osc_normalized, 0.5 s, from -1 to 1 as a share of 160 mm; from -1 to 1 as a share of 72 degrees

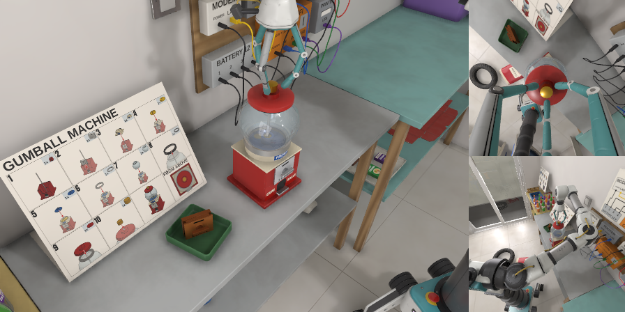R 573 -372 317, -1 0 -100, -72 -69 1, 40, tips 0 -27 199, 23 13 200, -23 14 200. Base. Camera 913 324 802, -25 -69 -68, -94 33 0

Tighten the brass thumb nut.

[0.001, 0.001, -0.002, 0.005, 0.001, 0.807, 0.54, 0.000, 0.000, 0.000, 0.000, 0.000, 0.000, 0.000, 0.000, 0.000, 0.000, 0.000, 0.000]
